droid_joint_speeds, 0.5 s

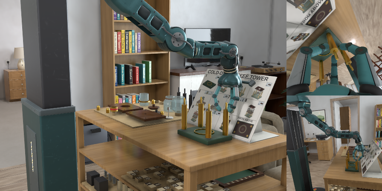R joints 6 46 41 12 -66 149, 612 -54 958, -25 -11 -96, -89 -36 27, 35, tips 0 -25 152, 22 13 152, -23 13 153. Torso joints 823. Base. Camera -428 -1109 1273, 51 84 -18, 86 -52 -1

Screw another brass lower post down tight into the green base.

[0.00, -0.04, 0.26, -0.02, -0.21, 0.05, 0.77, 0.000, 0.000, 0.000, 0.000, 0.000, 0.000, 0.000, 0.000, 0.000, 0.000, 0.000, 0.000, 0.000]
